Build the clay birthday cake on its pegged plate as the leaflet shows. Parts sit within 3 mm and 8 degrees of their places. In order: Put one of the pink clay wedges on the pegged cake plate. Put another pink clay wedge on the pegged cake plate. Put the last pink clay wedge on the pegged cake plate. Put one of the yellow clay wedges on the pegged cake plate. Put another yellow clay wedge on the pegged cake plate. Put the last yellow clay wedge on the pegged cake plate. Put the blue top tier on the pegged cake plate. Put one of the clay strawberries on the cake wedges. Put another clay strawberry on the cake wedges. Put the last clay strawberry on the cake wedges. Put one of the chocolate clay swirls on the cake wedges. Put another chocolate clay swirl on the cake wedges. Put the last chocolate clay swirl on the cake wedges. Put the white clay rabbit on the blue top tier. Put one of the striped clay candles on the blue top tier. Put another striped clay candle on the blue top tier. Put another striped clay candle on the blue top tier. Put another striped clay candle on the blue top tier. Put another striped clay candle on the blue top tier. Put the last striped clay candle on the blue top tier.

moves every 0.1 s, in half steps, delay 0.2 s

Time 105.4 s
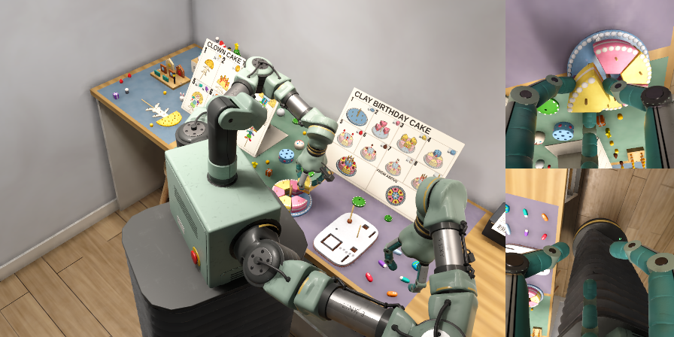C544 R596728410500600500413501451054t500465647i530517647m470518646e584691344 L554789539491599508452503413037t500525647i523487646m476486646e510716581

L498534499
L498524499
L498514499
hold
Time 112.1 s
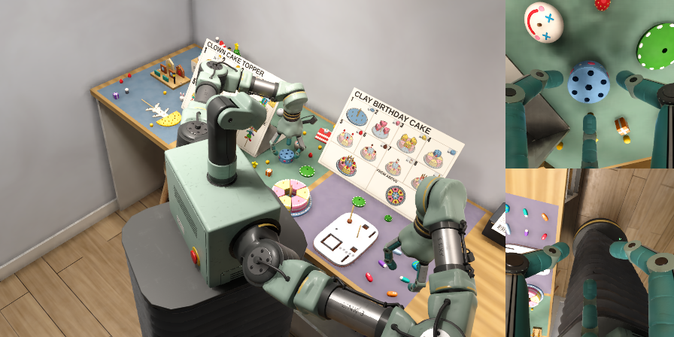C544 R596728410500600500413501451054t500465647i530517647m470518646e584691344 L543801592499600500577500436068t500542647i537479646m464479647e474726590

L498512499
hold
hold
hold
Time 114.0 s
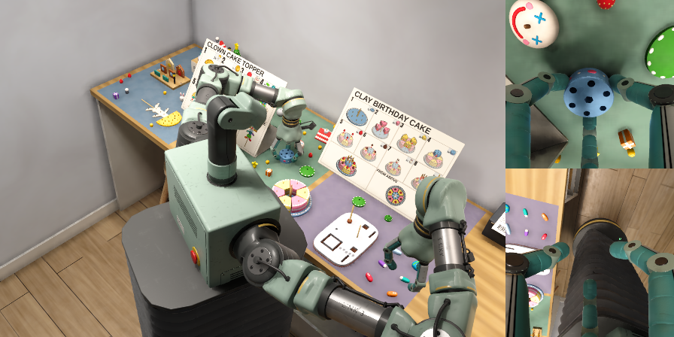C544 R596728410500600500413501451054t500465647i530517647m470518646e584691344 L543805592500600500577500436050t500533647i530483646m472483646e475727590

L499480497
L499460496
L500430487
L499410472501504498500
L500404430500508500500
L499410388500514500500
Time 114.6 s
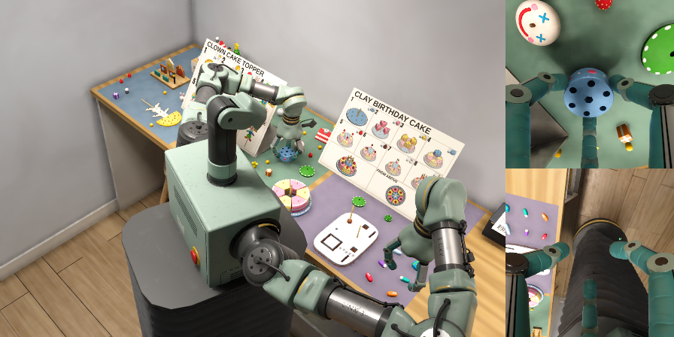C544 R596728410500600500413500451054t500465647i530517647m470518646e584691344 L543800591500600500577500436050t500533647i530483646m472483646e474724591

L501426351500520500500
L499442329500522500500
L500456327500524500500
L498466333497522501500
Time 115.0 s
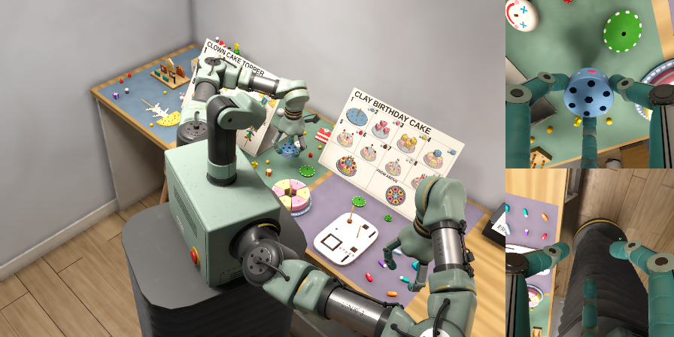C544 R596728410500600500413501451054t500465647i530517647m470518646e584691344 L543787576501600500572500430050t500533647i530483646m472483646e475720591

L498472352497518501500
L498476371497514501500
L498482396500510500500
L497486419500508500500
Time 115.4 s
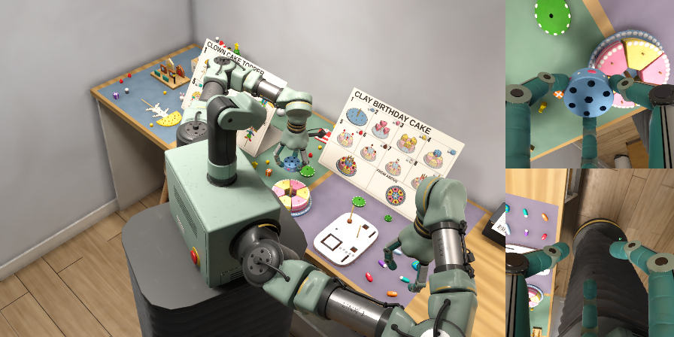C544 R596728410500600500413500451054t500465647i530517647m470518646e584691344 L544782552500600500564500423050t500533647i530483646m472483646e486719589

L499490447
hold
hold
hold
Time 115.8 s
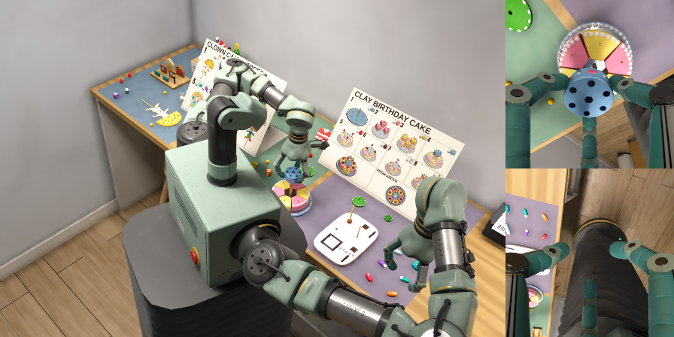C544 R596728410500600500413500451054t500465647i530517647m470518646e584691344 L544780540500600501561500420050t500533647i530483646m472483646e493719588

hold
hold
L496510499
L497524497498502499500
L496538499
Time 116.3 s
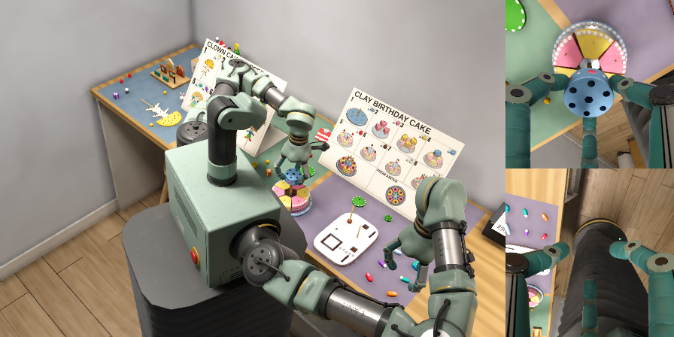C544 R596728410500600500413501451054t500465647i530517647m470518646e584691344 L544780539500600500560500420050t500533647i530483646m472483646e494720588

L496548499
L498550499
L498548499
L498542499
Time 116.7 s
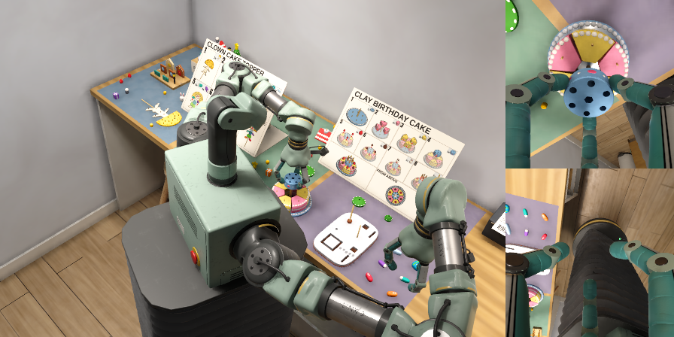C544 R596728410500600500413501451054t500465647i530517647m470518646e584691344 L544787539500600499560499420050t500533647i530483646m472483646e493723588

L498536499
L498528499
L498520499
hold
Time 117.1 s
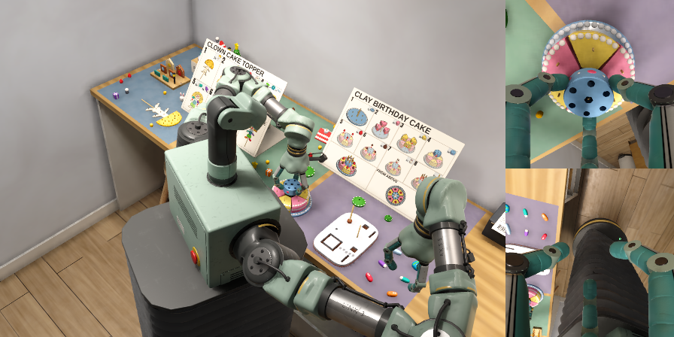C544 R596728410500600500413501451054t500465647i530517647m470518646e584691344 L544793539500600499560499420050t500533646i530482646m472483646e493727587

hold
hold
hold
Lt500493498i491506497m508505498
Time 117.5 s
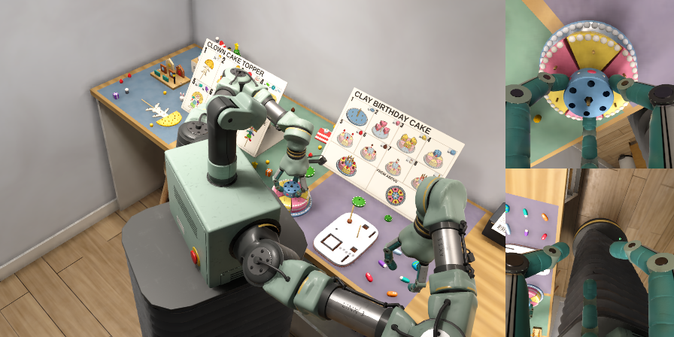C544 R596728410500600500413501451054t500465647i530517647m470518646e584691344 L544795538500600499560499420051t500533646i530482646m472483646e493728587

L498498499t500498499i497502499m503502499
Lt500501500i501500500m499500500
Lt500502500i502499500m498499500
Lt500503500i503498500m497498500
Lt500504500i503498500m497498500
Li502499500
Lt500502500m498499500
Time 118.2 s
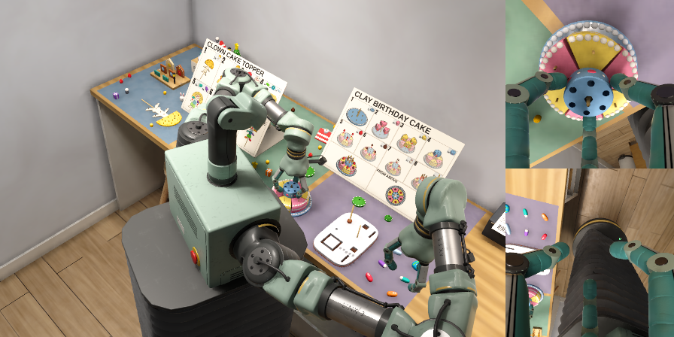C544 R596728410500600500413501451054t500465647i530517647m470518646e584691344 L544795538500600499560499420058t500537647i533480646m468481646e493728587

hold
L498498499t500501500
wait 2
L498482499
L497464501500498500500
L500436506500490500500
L501416517500480500500
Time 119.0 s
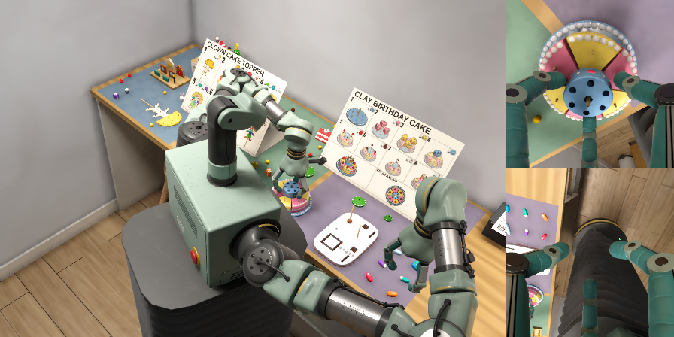C544 R596728410500600500413501451054t500465647i530517647m470518646e584691344 L544794538500600499560499420062t500539647i534480646m467480646e493727587

L506408551500456500500
L512412586500434500500
L516430617500412500500
L521452633500400500500
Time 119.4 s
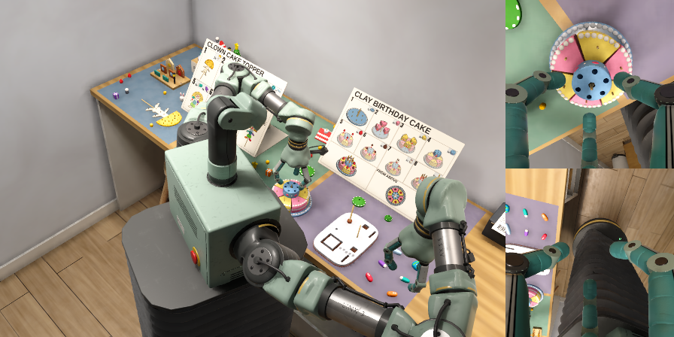C544 R596728410500600500413501451054t500465647i530517647m470518646e584691344 L544783542500600499569499428062t500539647i534480646m467480646e490721589

L528476638499394502500
L536494634499392502500
L546510629499392502500
L554524623502392501500
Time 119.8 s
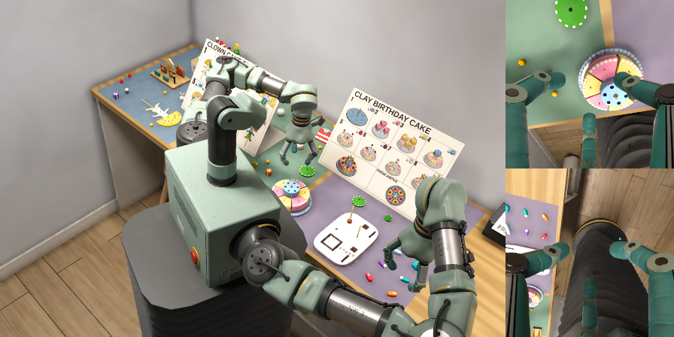C544 R596728410500600500413501451054t500465647i530517647m470518646e584691344 L548776561500600499595499470062t500539647i534480646m467480646e483719590

L560538617502396501500
L562548611502400501500
L558554599502412501500
L550554586502428501500
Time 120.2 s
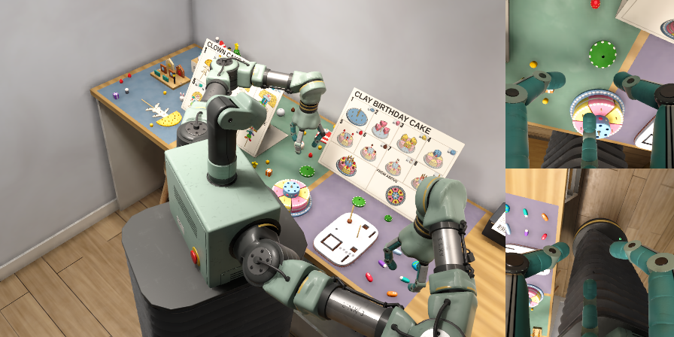C544 R596728410500600500413501451054t500465647i530517647m470518646e584691344 L556779580500600499597501524062t500539647i534480646m467480646e487722589

L540548570503446499500
L529540554503462499500
L518526535503476499500
L509514518
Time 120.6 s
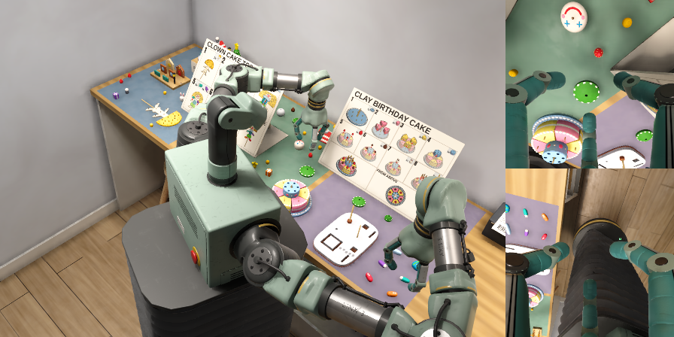C544 R596728410500600500413501451054t500465647i530517647m470518646e584691344 L564787593499600499581501558062t500539647i534480646m467480646e494726587

hold
hold
hold
hold
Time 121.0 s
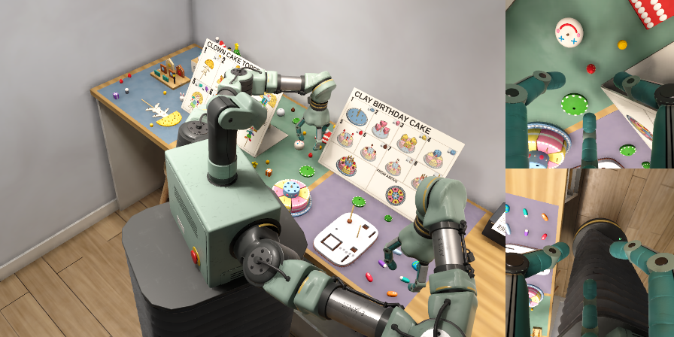C544 R596728410500600500413501451054t500465647i530517647m470518646e584691344 L565790596500600499576501564062t500539647i534480646m467480646e495728587

L500514500t500492500i493504500m507504500
L501532503t500488500i490506500m510506500
L501554503t500488500i490506500m510506500
L501568503t500489500i490506500m510506500
L500570500t500497499i496503499m504503499
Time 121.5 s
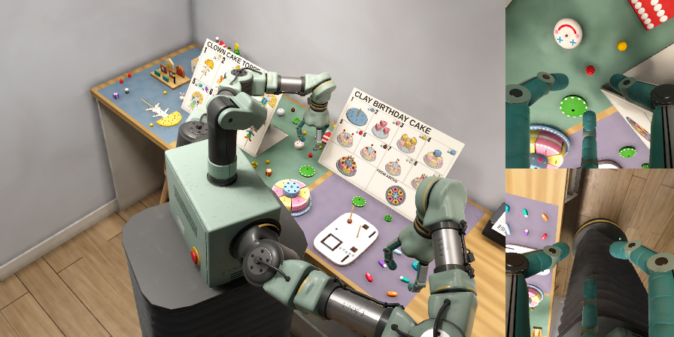C544 R596728410500600500413501451054t500465647i530517647m470518646e584691344 L566793596500600499577500564045t500530647i527484647m474484647e496730586

L498566499t500490496i487507495m513508495
L498554499t500499500i498501500m502501500
L498540499t500492497i491505496m509505496
L498524499t500502502i503499502m497498502
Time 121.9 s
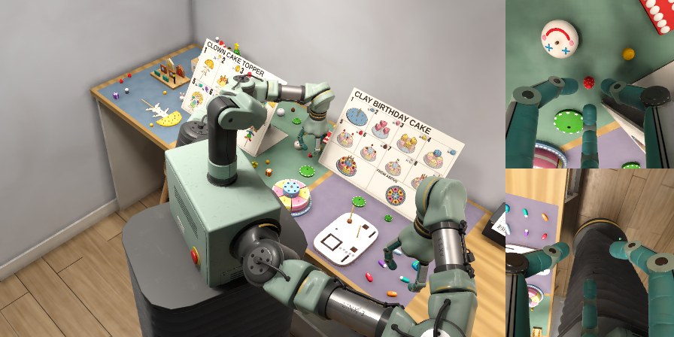C544 R596728410500600500413501451054t500465647i530517647m470518646e584691344 L566803597500600499577501564021t500520644i516490644m484491644e497735585

Lt500498500i496502499m504503499
Lt500504502i505497503m496498503
Li503498502m496498502
Lt500503502
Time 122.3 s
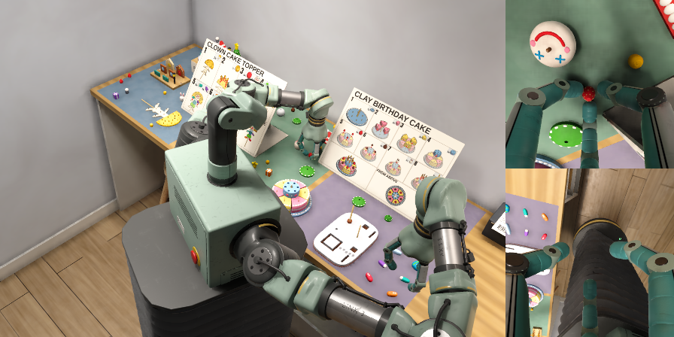C544 R596728410500600500413501451054t500465647i530517647m470518646e584691344 L566807597500600499577500564018t500519645i514492644m486492645e497737584

Li502499501m497498501
Lt500498501i498501501m502501501
Lt500496500i497502500m504502500
L498500499t500495500i496502500
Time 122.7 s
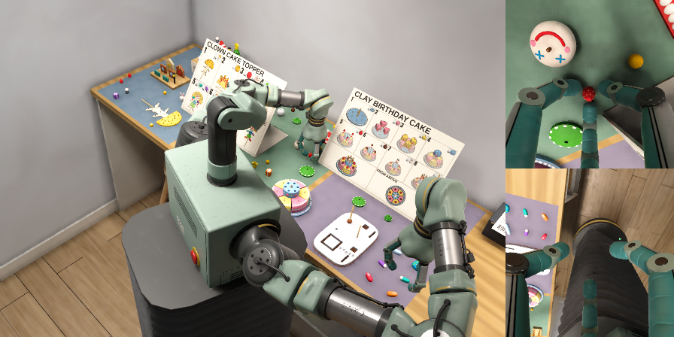C544 R596728410500600500413501451054t500465647i530517647m470518646e584691344 L566807597500600500577500564023t500519647i517490646m483490647e497737584

Lt500495500i496503500m505503500
Lt500495500i496502500
Lt500495500i496503500m504502500
Lt500498499i497502499m503502499
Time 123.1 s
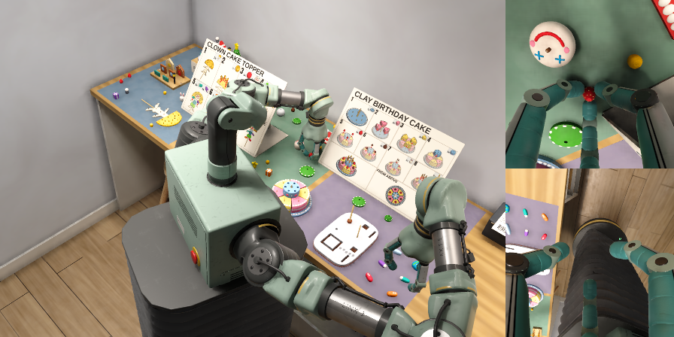C544 R596728410500600500413501451054t500465647i530517647m470518646e584691344 L566807597500600500577500564013t500514647i513492647m487493647e497737584

L496500499t500496497i493504496m507504496
Lt500494496i491505494m509505494
L498498499i492504495
L498484499m507504496
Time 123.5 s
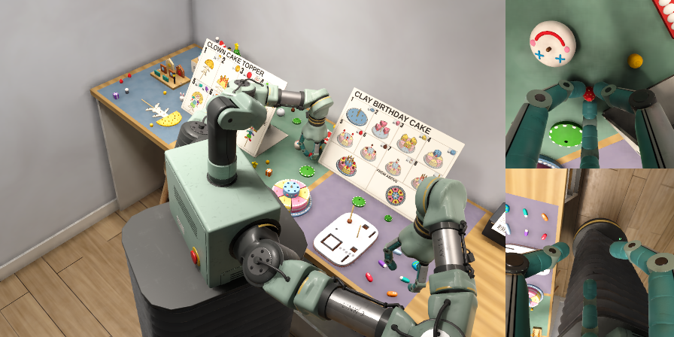C544 R596728410500600500413501451054t500465647i530517647m470518646e584691344 L566807597500600500577500564011t500513646i512493646m488493646e497737584

L497464497
L496438492501504498500
L494418481501508498500
L489412450500520500500
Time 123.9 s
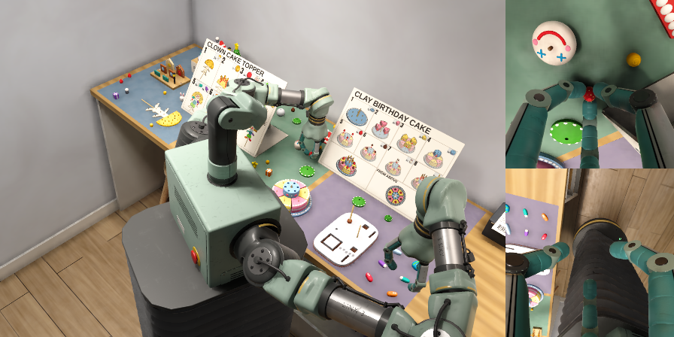C544 R596728410500600500413500451054t500465647i530517647m470518646e584691344 L566804596500600500577500564011t500513646i512493646m488493646e497735585

L481416412500532500500
L474432374500546500500
L470448349500554500500
L466466335500560500500
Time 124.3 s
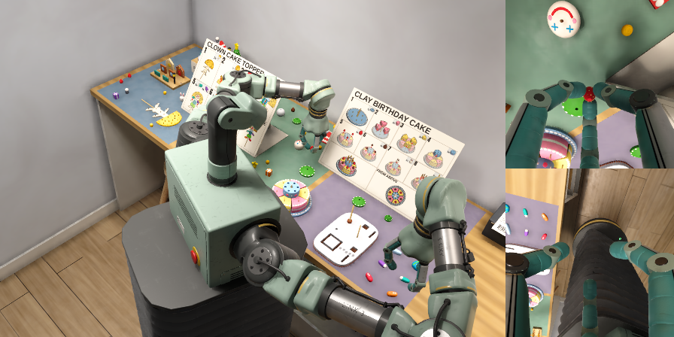C544 R596728410500600500413501451054t500465647i530517647m470518646e584691344 L564792587501600500584499554011t500513646i512493646m488493646e493729587

L465476333499562502500
L465484339499558502500
L469486353499554502500
L473488371500544500500
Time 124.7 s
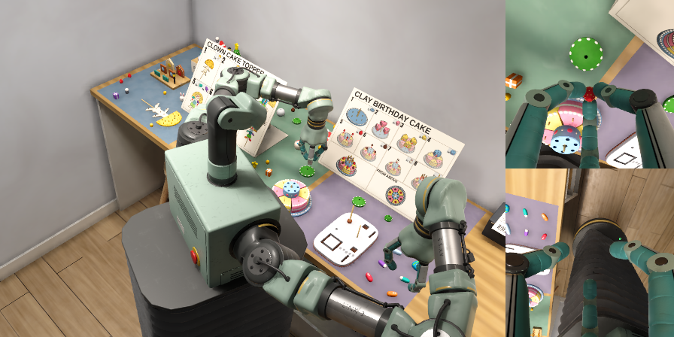C544 R596728410500600500413501451054t500465647i530517647m470518646e584691344 L560787563501600500597499526011t500513646i512493646m488493646e494727587

L476490389500536500500
L479492409498526499500
L484494427497518501500
L488498452
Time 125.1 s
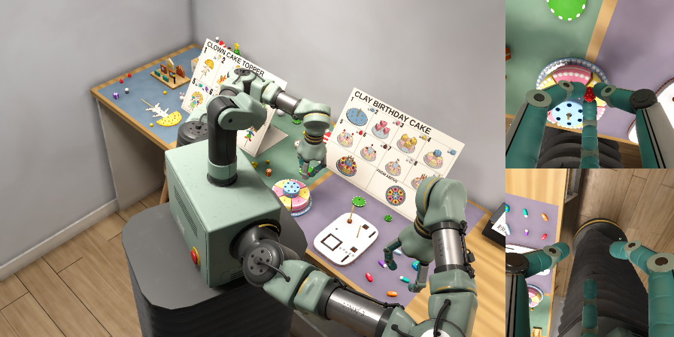C544 R596728410500600500413500451054t500465647i530517647m470518646e584691344 L556786545501600501600499505011t500513646i512493646m488493646e499727585

L492504474
L495514490
L497526497
L498536499
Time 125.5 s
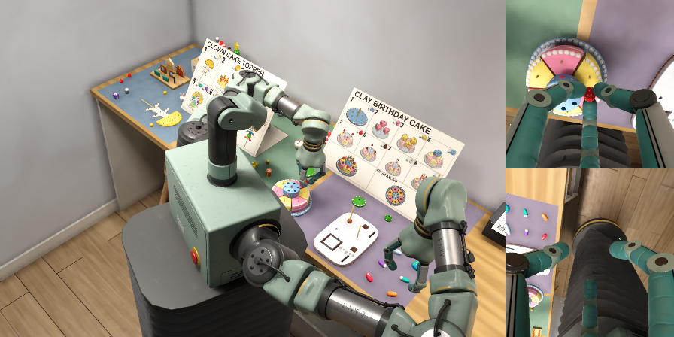C544 R596728410500600500413501451054t500465647i530517647m470518646e584691344 L555787539500600500600500501011t500513646i512493646m488493646e502728584

L498538499
L498530499
hold
hold
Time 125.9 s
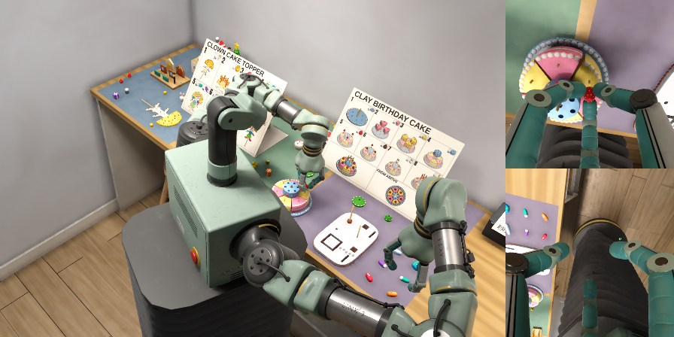C544 R596728410500600500413501451054t500465647i530517647m470518646e584691344 L555792539500600500600500500011t500513646i512493646m488493646e502731584

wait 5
L497498501
hold
hold
L499506502
L499514502
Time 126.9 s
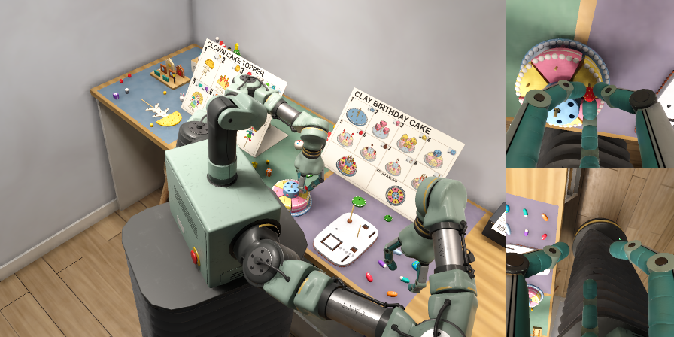C544 R596728410500600500413501451054t500465647i530517647m470518646e584691344 L555793539500600500600500500011t500513646i512493646m488493646e501732584

L499518502
L499516502
hold
hold
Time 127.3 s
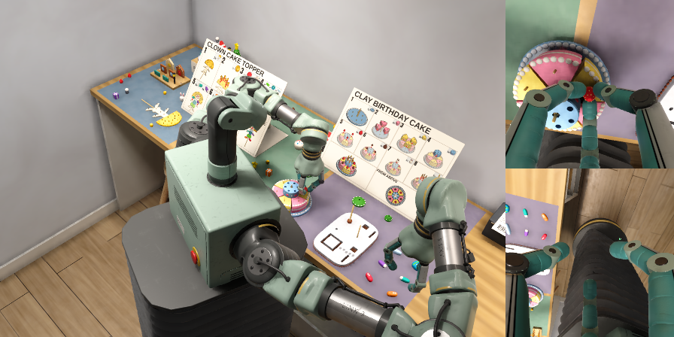C544 R596728410500600500413501451054t500465647i530517647m470518646e584691344 L555795539500600500600500500011t500513646i512493646m488493646e501733584

hold
hold
Lt500495498i495503497m505504497
Lt500498499i498501499m502501499
Lt500501500i501500500m499500500
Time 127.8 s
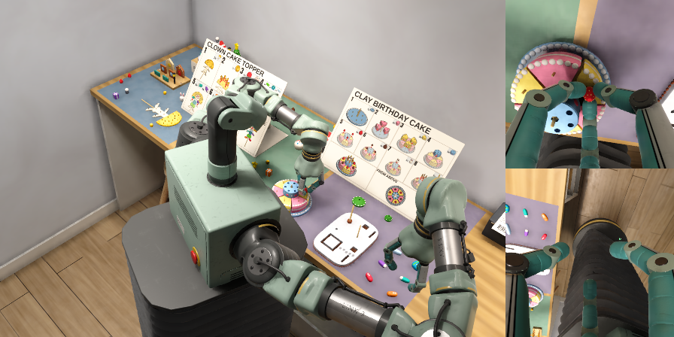C544 R596728410500600500413501451054t500465647i530517647m470518646e584691344 L556796539500600500600500500011t500513646i512493646m488493646e501733584

Lt500502500i502499500m498499500
Lt500503500i503498500m497498500
Lt500504500i504498500m497498500
Lt500505500i503498500m496498500
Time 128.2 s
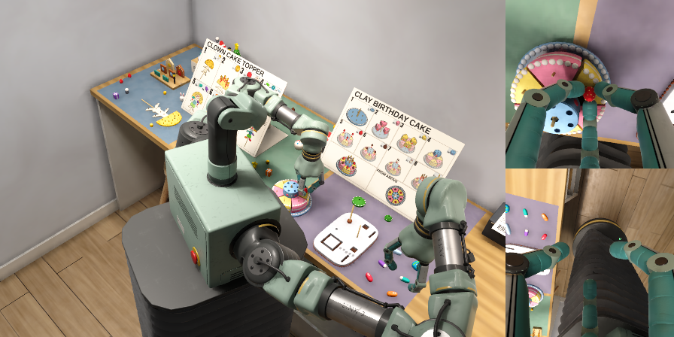C544 R596728410500600500413501451054t500465647i530517647m470518646e584691344 L556796539500600500600500500016t500516646i514492646m486492646e501733584

Li502498500m497498500
Li502499500
hold
hold
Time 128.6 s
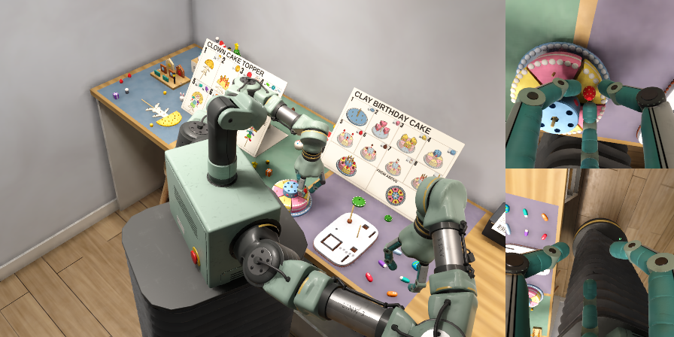C544 R596728410500600500413501451054t500465647i530517647m470518646e584691344 L556796539500600500600500500025t500520646i518490646m482490646e501733584

hold
L498482499
L497462501
L492434506501496498500
L480416515500486500500
L449418540500466500500
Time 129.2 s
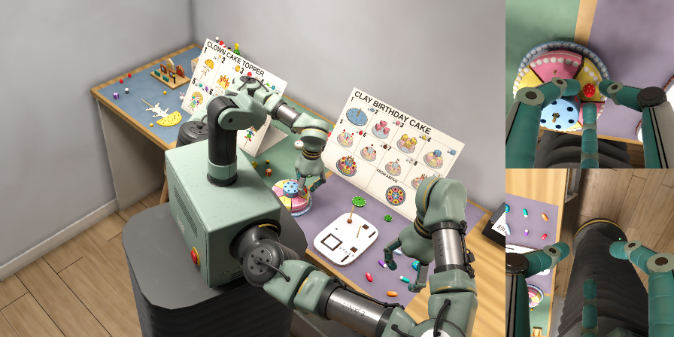C544 R596728410500600500413500451054t500465647i530517647m470518646e584691344 L555792539500600500600500501025t500520646i518490646m482490646e501731584

L414432569502446501500
L384456597501424503500
L366474614502410501500
L358490617501398503500
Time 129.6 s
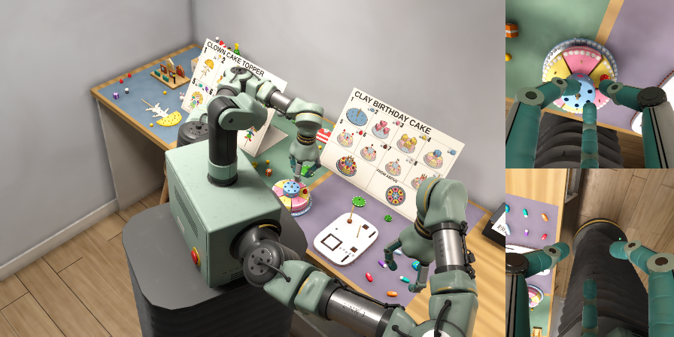C544 R596728410500600500413500451054t500465647i530517647m470518646e584691344 L546782547500600500597500522025t500521646i518490646m482490646e489725588

L358498617504394501500
L364502613504390501500
L367502610506388502500
L373502605506388502500
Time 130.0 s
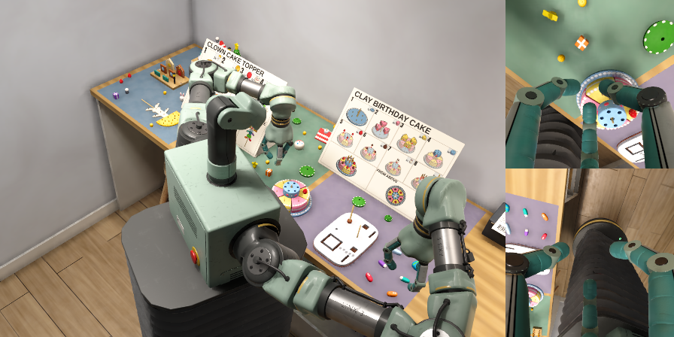C544 R596728410500600500413501451054t500465647i530517647m470518646e584691344 L526781564499600501573500569025t500521646i518490646m482490646e461723590

L375502604506388502500
L378502601506388500500
L379502599506388500500
L381502600507388498500
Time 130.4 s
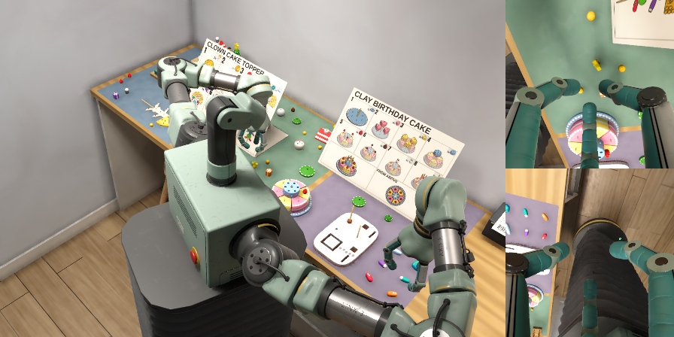C544 R596728410500600500413501451054t500465647i530517647m470518646e584691344 L507782580498600503523498597025t500521646i518490646m482490646e438719586

L381502598506388500500
L381502600507388498500e420478457
L380502597507388498500e428482455
L378502601508388496500e436486458
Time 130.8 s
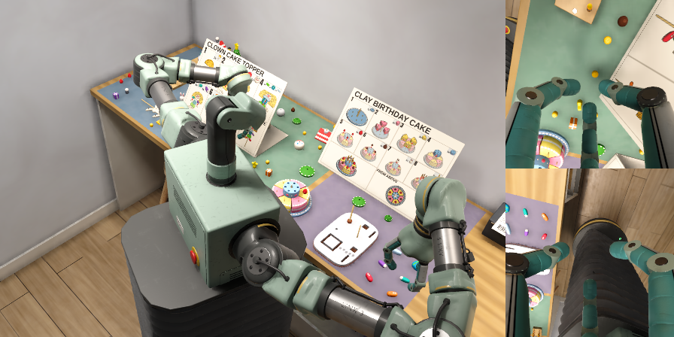C544 R596728410500600500413501451054t500465647i530517647m470518646e584691344 L490782595496600504466495594025t500521646i518490646m482490646e424713579

L376504600508388496500e449490464
L373504604507388498500e458494469
L372502607509388497500e466496474
L367502610509390497500e477500482
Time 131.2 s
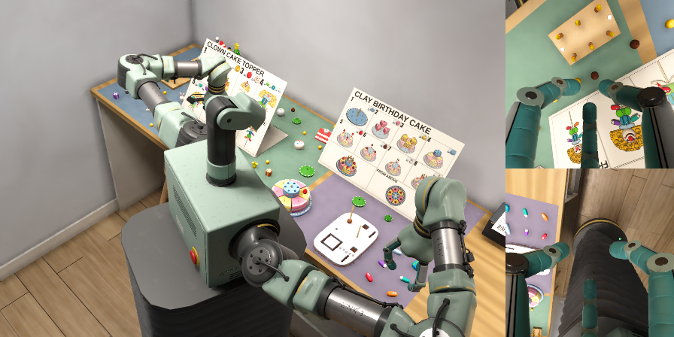C544 R596728411500600500413501451054t500465647i530517647m470518646e584691344 L472783610496600505420494560025t500521646i518490646m482490646e415712572

L364504613509392497500e487504489
L365502609509400497500e496512499
L373502604509412497500
L388500590509426499500
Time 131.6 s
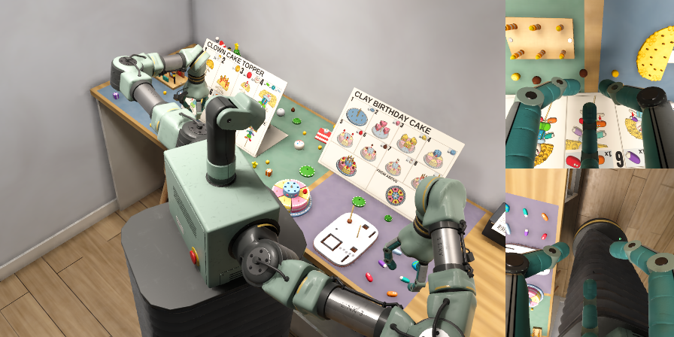C544 R596728411500600500413500451054t500465647i530517647m470518646e584691345 L452784627494600506401494508025t500521646i518490646m482490646e412712570

L403500577507440498500
L422500563504454499500
L439500550504466499500
L460498531
